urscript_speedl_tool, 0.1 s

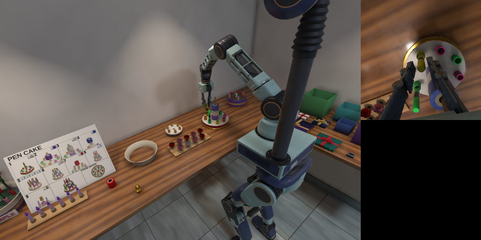R 134 644 1211, 1 100 1, 91 -1 42, 29. Base. Camera 773, -6 53 85, 99 11 0

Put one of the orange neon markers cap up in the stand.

speedl(in_tool([0.001, 0.002, -0.130, 0.00, 0.00, 0.00]), a=5)
rq_move(201)
set_base([0.000, 0.000, 0.00])
